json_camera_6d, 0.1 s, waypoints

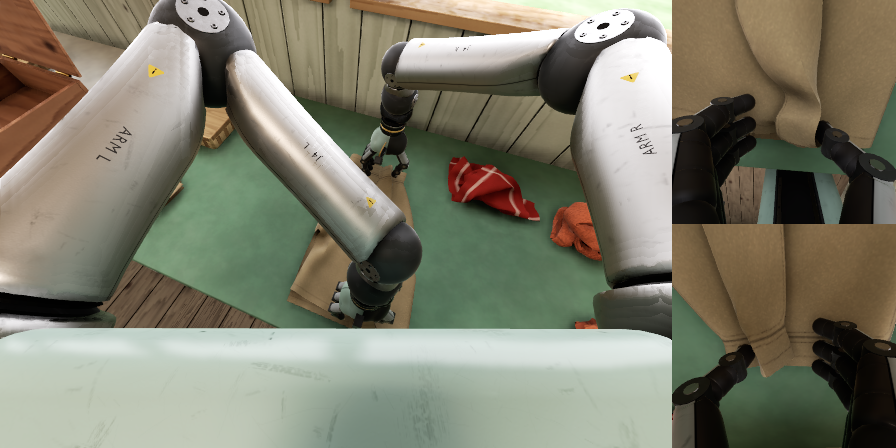R 136 -161 762, 0 49 87, -94 -30 17, 56, tips 0 -38 145, 23 35 147, 0 36 147, -23 35 147. L 52 189 564, 0 49 87, 94 31 -17, 55, tips 0 37 145, 23 -35 147, 0 -35 146, -23 -35 147. Base. Head 0 60. Camera 621, 0 -49 -87
{"right": {"position": [0.136, -0.161, 0.762], "rotation": [-0.346, 0.815, -0.464, -0.938, -0.300, 0.171], "gripper": 0.056, "thumb": [0.000, -0.038, 0.145], "index": [0.023, 0.035, 0.147], "middle": [0.000, 0.036, 0.147], "ring": [-0.023, 0.035, 0.147]}, "left": {"position": [0.052, 0.189, 0.564], "rotation": [0.354, -0.812, 0.464, 0.935, 0.309, -0.172], "gripper": 0.055, "thumb": [0.000, 0.037, 0.145], "index": [0.023, -0.035, 0.147], "middle": [0.000, -0.035, 0.146], "ring": [-0.023, -0.035, 0.147]}, "base": [0.000, 0.000, 0.000], "head": [0.001, 1.051]}

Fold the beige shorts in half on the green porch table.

{"right": {"position": [0.150, -0.157, 0.760], "rotation": [-0.344, 0.814, -0.468, -0.939, -0.297, 0.174], "gripper": 0.057, "thumb": [0.000, -0.038, 0.145], "index": [0.023, 0.035, 0.147], "middle": [0.000, 0.036, 0.147], "ring": [-0.023, 0.036, 0.147]}, "left": {"position": [0.072, 0.194, 0.562], "rotation": [0.353, -0.812, 0.464, 0.935, 0.309, -0.172], "gripper": 0.055, "thumb": [0.000, 0.038, 0.145], "index": [0.023, -0.036, 0.147], "middle": [0.000, -0.036, 0.147], "ring": [-0.023, -0.035, 0.147]}, "base": [0.000, -0.001, 0.000], "head": [0.015, 1.046]}
